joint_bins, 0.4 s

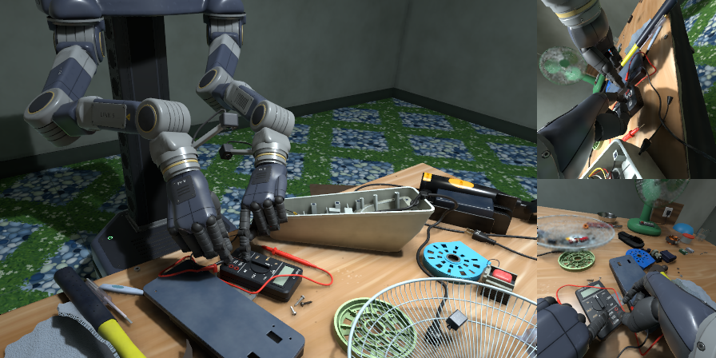R joints 22 73 -61 49 39 -57 63, 765 -192 59, 25 35 -90, 86 -51 4, 6, tips 15 32 124, 16 62 125, 6 44 75, -10 41 66, -21 39 60. L joints -30 74 49 24 -18 -45 -63, 745 -95 24, 40 3 -91, -51 84 -20, 0, tips 32 -78 94, 29 -110 121, 5 -40 64, -10 -38 59, -22 -38 55. Torso joints 332. Camera 1228 -463 468, -71 53 -46, 58 81 4

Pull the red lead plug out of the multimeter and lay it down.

136 128 137 119 157 136 75 20 128 128 128 128 128 128 128 128 128 128 128 128 128 128 128 128 128 128 128 128 128 128 0 128 128 128 128 128 128 128 128 128 128 128 128 128 128 128 128
